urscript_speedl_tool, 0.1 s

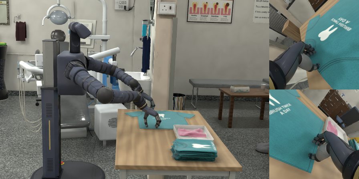R 132 689 2139, 3 100 1, 100 -3 4, 43, tips 15 18 124, 21 75 125, 4 76 125, -12 76 122, -27 78 109. L 118 689 2510, 2 100 0, -100 2 -3, 42, tips 15 -18 125, 21 -75 125, 4 -75 126, -12 -76 121, -28 -78 109. Base. Camera 705, 1 21 98, 100 -3 0

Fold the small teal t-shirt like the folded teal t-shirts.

speedl(in_tool([0.000, 0.000, 0.000, 0.00, 0.00, 0.00]), a=5) # right
rq_move(163) # right
set_thumb([0.000, 0.000, 0.000]) # right
set_index([0.000, 0.000, 0.000]) # right
set_middle([0.000, 0.000, 0.000]) # right
set_ring([0.000, 0.000, 0.000]) # right
set_little([0.000, 0.000, 0.000]) # right
speedl(in_tool([0.000, 0.000, 0.000, 0.00, 0.00, 0.00]), a=5) # left
rq_move(171) # left
set_thumb([0.000, -0.013, -0.010]) # left
set_index([0.000, 0.000, 0.000]) # left
set_middle([0.000, 0.000, 0.000]) # left
set_ring([0.000, 0.000, 0.000]) # left
set_little([0.000, 0.010, 0.000]) # left
set_base([0.000, 0.000, 0.00])
